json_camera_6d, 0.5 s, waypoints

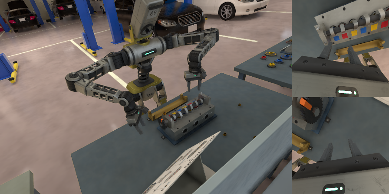R -21 172 871, 38 78 49, -21 59 -78, 50. L 295 -50 971, 13 81 57, -99 14 3, 50. Base. Camera 758, -14 -81 -57
{"right": {"position": [-0.021, 0.172, 0.871], "rotation": [0.900, -0.192, -0.392, -0.213, 0.590, -0.779], "gripper": 0.050}, "left": {"position": [0.295, -0.050, 0.971], "rotation": [0.054, 0.568, -0.821, -0.990, 0.139, 0.031], "gripper": 0.050}, "base": [0.000, 0.000, 0.000]}

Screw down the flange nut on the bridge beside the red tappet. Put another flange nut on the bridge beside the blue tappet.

{"right": {"position": [-0.021, 0.172, 0.871], "rotation": [0.900, -0.191, -0.392, -0.214, 0.589, -0.779], "gripper": 0.050}, "left": {"position": [0.381, -0.095, 1.014], "rotation": [0.055, 0.573, -0.818, -0.989, 0.142, 0.033], "gripper": 0.050}, "base": [0.000, 0.000, 0.000]}
